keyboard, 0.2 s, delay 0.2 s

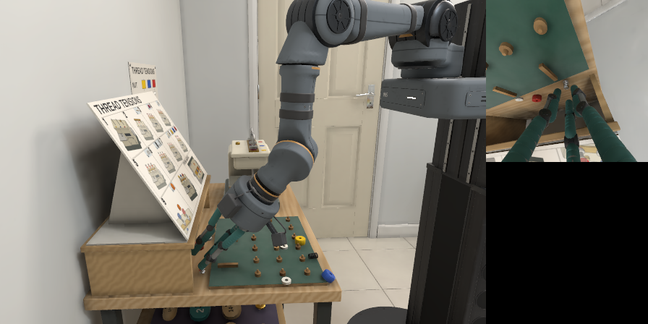R -94 372 599, -61 77 15, 16 31 -93, 26. Base. Camera 413, -1 26 96, 100 2 0

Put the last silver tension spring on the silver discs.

> a6 f7 w1
